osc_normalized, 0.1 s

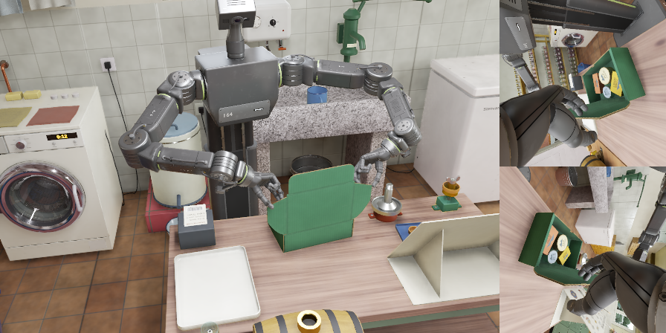R 527 -41 216, 58 43 -69, -67 74 -10, 43, tips 13 11 105, 20 67 106, 6 67 106, -8 34 55, -18 33 50. L 539 264 215, 53 -48 -69, 74 67 10, 35, tips 13 -15 104, 20 -63 105, 5 -63 105, -8 -34 56, -17 -33 50. Base. Camera 1541 -433 1004, -81 26 -52, 32 95 -4

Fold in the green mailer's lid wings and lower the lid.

[-0.004, 0.007, -0.017, -0.001, 0.001, -0.032, 0.06, 0.000, 0.000, 0.000, 0.000, 0.000, 0.000, 0.000, 0.000, 0.000, 0.000, 0.000, 0.000, 0.000, 0.000, 0.000, -0.003, -0.006, -0.018, 0.000, 0.000, 0.031, 0.12, 0.000, 0.000, 0.000, 0.000, 0.000, 0.000, 0.000, 0.000, 0.000, 0.000, 0.000, 0.000, 0.000, 0.000, 0.000, 0.000, 0.000, 0.000]
